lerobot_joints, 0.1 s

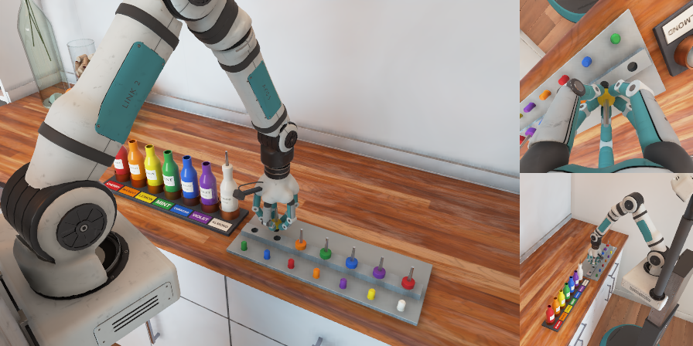R joints -5 37 115 0 28 -14, 528 39 82, 0 0 -100, 95 32 0, 21, tips 0 -19 145, 18 -6 146, 11 15 146, -11 15 146, -18 -6 146. Torso joints 861. Base. Camera -40 -514 774, 56 60 -57, 73 -69 -1
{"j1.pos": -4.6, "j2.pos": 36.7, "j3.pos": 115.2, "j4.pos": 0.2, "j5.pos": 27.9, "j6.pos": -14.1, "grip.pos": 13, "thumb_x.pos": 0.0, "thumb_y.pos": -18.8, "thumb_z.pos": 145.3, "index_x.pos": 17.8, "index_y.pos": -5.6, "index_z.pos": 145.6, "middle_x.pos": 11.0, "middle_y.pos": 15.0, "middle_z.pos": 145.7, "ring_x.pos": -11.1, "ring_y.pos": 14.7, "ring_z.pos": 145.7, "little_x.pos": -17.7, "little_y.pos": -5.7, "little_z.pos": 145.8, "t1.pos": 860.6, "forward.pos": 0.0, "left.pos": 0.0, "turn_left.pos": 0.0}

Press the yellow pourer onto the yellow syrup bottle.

{"j1.pos": -7.4, "j2.pos": 30.3, "j3.pos": 116.7, "j4.pos": 0.2, "j5.pos": 33.0, "j6.pos": -11.4, "grip.pos": 4, "thumb_x.pos": 0.0, "thumb_y.pos": -4.6, "thumb_z.pos": 137.4, "index_x.pos": -1.7, "index_y.pos": 0.5, "index_z.pos": 133.0, "middle_x.pos": -1.0, "middle_y.pos": -1.4, "middle_z.pos": 133.2, "ring_x.pos": 1.0, "ring_y.pos": -1.9, "ring_z.pos": 133.0, "little_x.pos": 2.2, "little_y.pos": 0.3, "little_z.pos": 133.3, "t1.pos": 860.5, "forward.pos": 0.0, "left.pos": -0.1, "turn_left.pos": 0.0}
